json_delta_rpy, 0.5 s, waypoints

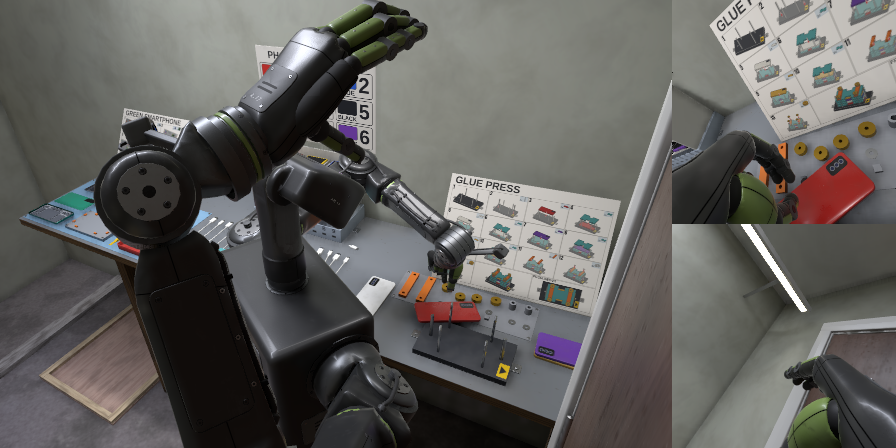R 55 -200 770, 91 15 -39, 39 4 92, 96, tips 15 -12 123, 21 106 124, 4 106 125, -13 107 122, -28 104 102. L 478 116 113, -1 -1 -100, -57 -82 1, 14, tips 16 -35 121, 23 -60 123, 6 -69 123, -10 -42 57, -22 -41 52. Base. Camera -182 -570 920, 38 74 -55, 87 -48 -4

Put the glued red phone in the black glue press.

{"right": {"position": {"x": 0.7, "y": 0.5, "z": 0.2}, "rotation": {"roll": 0.0, "pitch": 0.1, "yaw": 0.0}}, "left": {"position": {"x": 0.6, "y": 0.1, "z": 0.0}, "rotation": {"roll": 0.0, "pitch": 0.1, "yaw": 0.0}, "grip": 0.61, "thumb": {"thumb_x": -1.0, "thumb_y": 30.6, "thumb_z": 3.1}, "index": {"index_x": 1.1, "index_y": -27.8, "index_z": 2.0}, "middle": {"middle_x": 0.0, "middle_y": -20.6, "middle_z": 1.9}, "ring": {"ring_x": 0.1, "ring_y": 2.0, "ring_z": 8.7}, "little": {"little_x": 0.8, "little_y": 1.4, "little_z": 7.6}}, "base": {"forward": -0.1, "left": 0.1, "turn_left": 0.0}}
